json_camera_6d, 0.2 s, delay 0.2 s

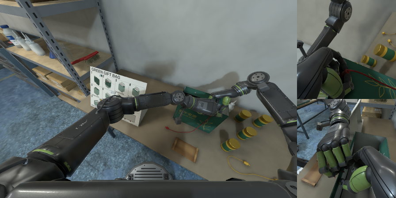R 335 63 518, -27 92 30, -88 -36 30, 15, tips 13 26 124, 15 68 125, 7 43 75, -10 40 66, -22 39 59. L 330 80 516, 67 33 66, -69 -5 72, 2, tips 19 -34 106, 20 -58 108, 6 -45 63, -10 -43 56, -22 -42 51. Base. Head 0 50. Camera 1410, 0 -64 -77
{"right": {"position": [0.335, 0.063, 0.518], "rotation": [-0.386, 0.185, -0.904, -0.883, -0.357, 0.304], "gripper": 0.015, "thumb": [0.013, 0.026, 0.124], "index": [0.015, 0.068, 0.125], "middle": [0.007, 0.043, 0.075], "ring": [-0.010, 0.040, 0.066], "little": [-0.022, 0.039, 0.059]}, "left": {"position": [0.330, 0.080, 0.516], "rotation": [-0.276, 0.941, -0.196, -0.689, -0.052, 0.723], "gripper": 0.002, "thumb": [0.019, -0.034, 0.106], "index": [0.020, -0.058, 0.108], "middle": [0.006, -0.045, 0.063], "ring": [-0.010, -0.043, 0.056], "little": [-0.022, -0.042, 0.051]}, "base": [0.000, 0.000, 0.000], "head": [-0.001, 0.871]}

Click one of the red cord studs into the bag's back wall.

{"right": {"position": [0.332, 0.066, 0.517], "rotation": [-0.374, 0.180, -0.910, -0.888, -0.353, 0.295], "gripper": 0.015, "thumb": [0.017, 0.026, 0.124], "index": [0.016, 0.067, 0.126], "middle": [0.006, 0.043, 0.074], "ring": [-0.010, 0.040, 0.065], "little": [-0.021, 0.039, 0.059]}, "left": {"position": [0.331, 0.076, 0.520], "rotation": [-0.273, 0.943, -0.193, -0.690, -0.052, 0.722], "gripper": 0.000, "thumb": [0.017, -0.042, 0.102], "index": [0.021, -0.048, 0.103], "middle": [0.006, -0.045, 0.063], "ring": [-0.010, -0.043, 0.056], "little": [-0.022, -0.042, 0.051]}, "base": [0.000, 0.000, 0.000], "head": [0.000, 0.871]}
